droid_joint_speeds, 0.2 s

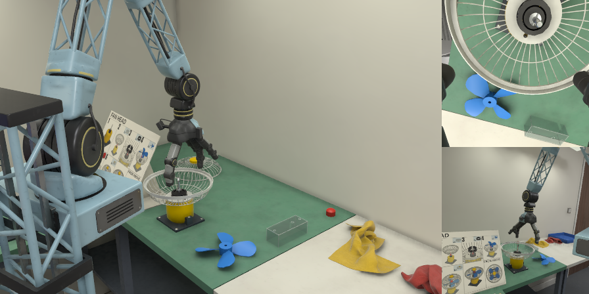R joints -21 23 -20 133 18 26 -15, 516 27 210, 0 0 -100, 100 2 0, 136, tips 0 -81 177, 30 125 157, 0 78 178, -30 124 157. Torso joints 604. Base. Camera -569 -858 807, 77 53 -35, 56 -83 -2

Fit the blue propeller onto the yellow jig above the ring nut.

[0.15, 0.06, -0.27, 0.15, 0.44, -0.11, 0.47, 0.21, 0.000, 0.019, -0.004, 0.000, 0.000, 0.000, 0.000, -0.033, -0.005, 0.000, 0.000, 0.000, 0.001, 0.000, 0.000, 0.00]
